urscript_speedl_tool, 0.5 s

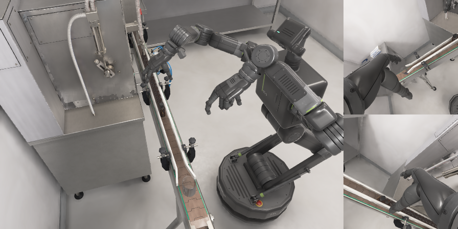R -91 743 937, -3 100 -3, -97 -4 -25, 96, tips 15 -12 123, 24 105 124, 6 106 125, -10 40 66, -21 39 60. L 159 645 655, 0 100 0, 97 0 26, 96, tips 15 12 123, 24 -105 124, 6 -106 125, -10 -40 66, -21 -39 60. Camera 1884, -3 72 69, 100 4 0

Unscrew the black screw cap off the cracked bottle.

speedl(in_tool([-0.003, -0.010, 0.004, 0.06, -0.03, -0.01]), a=5) # right
rq_move(0) # right
set_thumb([0.000, 0.000, 0.000]) # right
set_index([0.000, 0.000, 0.000]) # right
set_middle([0.000, 0.000, 0.000]) # right
set_ring([0.000, 0.000, 0.000]) # right
set_little([0.000, 0.000, 0.000]) # right
speedl(in_tool([-0.001, 0.000, 0.000, 0.00, 0.00, 0.00]), a=5) # left
rq_move(0) # left
set_thumb([0.000, 0.000, 0.000]) # left
set_index([0.000, 0.000, 0.000]) # left
set_middle([0.000, 0.000, 0.000]) # left
set_ring([0.000, 0.000, 0.000]) # left
set_little([0.000, 0.000, 0.000]) # left
